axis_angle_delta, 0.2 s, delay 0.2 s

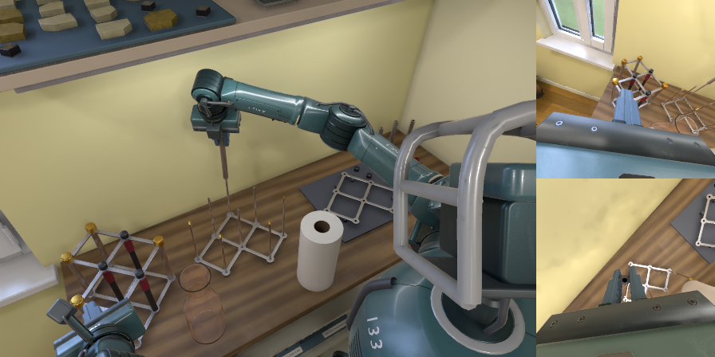R 637 -292 304, 16 -30 -94, -90 -44 -1, 14. L 537 205 317, 82 -30 -49, -34 -94 1, 0. Base. Camera 123 308 906, 38 -62 -69, -85 -52 -1

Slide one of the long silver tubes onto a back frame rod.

right position: 0.0 0.0 -4.3; gripper: 0.8
